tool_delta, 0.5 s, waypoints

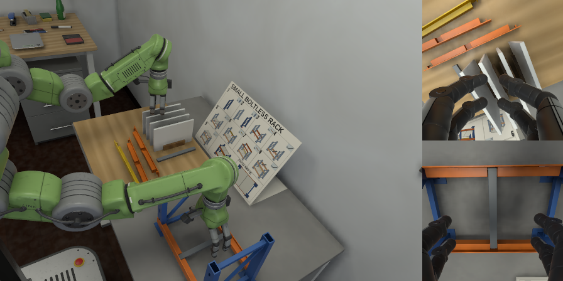R 91 752 461, 3 100 1, -53 1 85, 111, tips 19 -63 147, 18 64 147, -18 63 147, -18 -62 147. L -118 687 940, 0 100 1, -6 -1 100, 14, tips 18 15 147, 18 -15 147, -18 -14 147, -18 15 146. Base. Camera 872, 9 65 75, 99 -13 0

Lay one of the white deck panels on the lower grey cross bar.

R500500500500500500515t500489500i500510500m500510500r500488500 L473459521500501445501t500500500i500500500m500500500r500500500 B500500500
